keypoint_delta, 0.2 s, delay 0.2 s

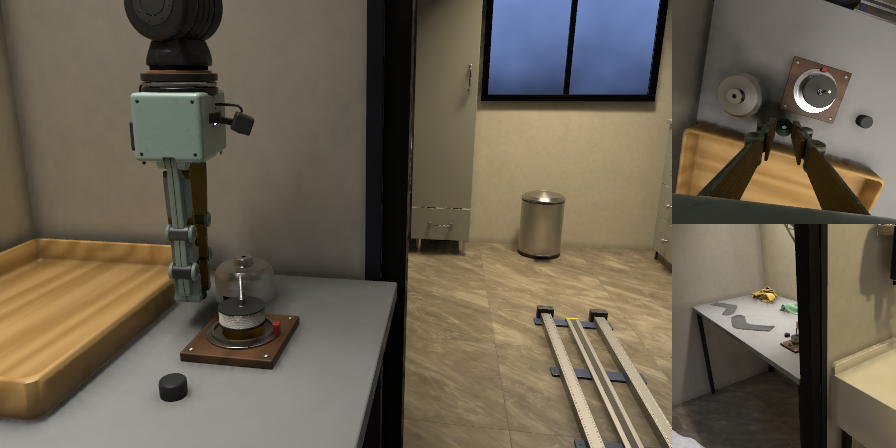R -191 265 708, -1 100 0, -5 0 -100, 30. Base. Camera 1108, 0 26 96, 100 1 0

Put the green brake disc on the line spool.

R547439462502500491503500507 B500500500
